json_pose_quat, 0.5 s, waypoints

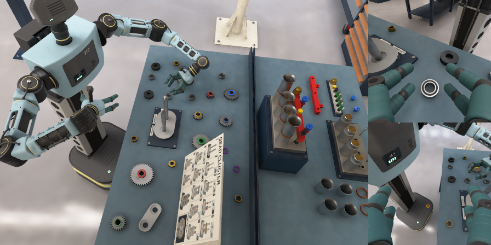R 329 -135 1205, -42 70 -57, 86 52 0, 112, tips 19 -66 131, 19 66 131, -19 66 131, -19 -66 131. L 421 268 938, -48 -72 -49, -83 55 0, 47, tips 19 32 130, 19 -32 131, -19 -32 131, -19 32 131. Base. Camera 947 -588 2113, -25 49 -83, 87 49 3
{"right": {"position": [0.329, -0.135, 1.205], "rotation": [0.404, -0.436, -0.771, -0.227], "gripper": 0.112, "thumb": [0.019, -0.066, 0.131], "index": [0.019, 0.066, 0.131], "middle": [-0.019, 0.066, 0.131], "ring": [-0.019, -0.066, 0.131]}, "left": {"position": [0.421, 0.268, 0.938], "rotation": [0.443, 0.407, -0.762, 0.238], "gripper": 0.047, "thumb": [0.019, 0.032, 0.130], "index": [0.019, -0.032, 0.131], "middle": [-0.019, -0.032, 0.131], "ring": [-0.019, 0.032, 0.131]}, "base": [0.000, 0.000, 0.000]}

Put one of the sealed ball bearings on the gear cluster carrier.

{"left": {"position": [0.420, 0.267, 0.933], "rotation": [0.441, 0.408, -0.763, 0.237], "gripper": 0.054, "thumb": [0.019, 0.035, 0.131], "index": [0.019, -0.035, 0.131], "middle": [-0.019, -0.035, 0.131], "ring": [-0.019, 0.035, 0.131]}, "base": [0.000, 0.000, -0.001]}
